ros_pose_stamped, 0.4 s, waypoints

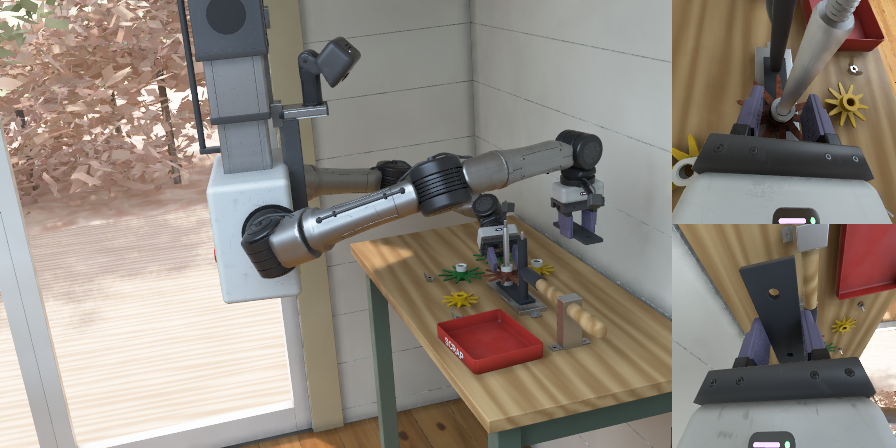R 678 -234 234, 0 0 -100, -98 -18 0, 39. L 586 2 73, 0 -89 -46, -100 -1 0, 48. Base. Camera 112 -1828 868, 4 94 -33, 99 -7 -10
right_pose: {position: {x: 0.6781, y: -0.2336, z: 0.2337}, orientation: {x: -0.767, y: 0.641, z: 0.002, w: 0.000}}
right_gripper: {position: 0.0391}
left_pose: {position: {x: 0.5863, y: 0.0022, z: 0.0728}, orientation: {x: 0.607, y: -0.603, z: 0.367, w: 0.365}}
left_gripper: {position: 0.0479}
base: {forward: 0.0000, left: 0.0000, turn_left: 0.000}

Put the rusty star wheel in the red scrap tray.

right_pose: {position: {x: 0.6778, y: -0.2333, z: 0.2340}, orientation: {x: -0.768, y: 0.641, z: 0.002, w: 0.001}}
right_gripper: {position: 0.0292}
left_pose: {position: {x: 0.5862, y: -0.0010, z: 0.0709}, orientation: {x: 0.607, y: -0.603, z: 0.366, w: 0.365}}
left_gripper: {position: 0.0079}
base: {forward: 0.0001, left: 0.0000, turn_left: 0.000}
